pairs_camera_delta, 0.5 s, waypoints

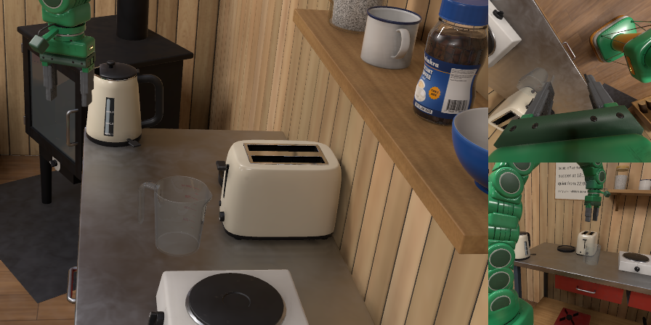R -348 -132 1507, -8 89 46, -97 -17 17, 64. Camera 968, 10 -88 -46

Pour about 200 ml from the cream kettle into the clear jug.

position x=+15 y=-22 z=+92 rotation rx=+1.7 ry=-12.0 rz=-14.6
